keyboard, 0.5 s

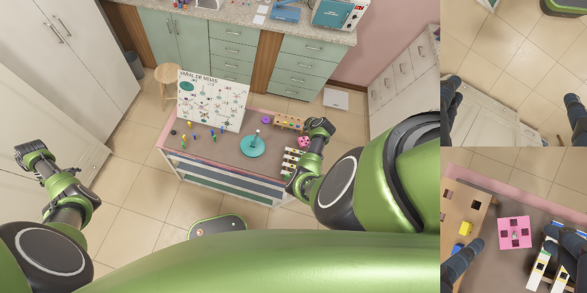R 501 906 507, 25 97 4, 16 0 -99, 76, tips 0 -47 145, 12 46 147, -12 46 147. L -667 832 207, 0 100 0, 22 0 -98, 126, tips 0 75 145, 12 -74 147, -12 -74 147. Base. Camera 1021, 0 90 44, 100 0 0

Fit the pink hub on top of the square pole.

R> d2 f36 w1 k1 q1
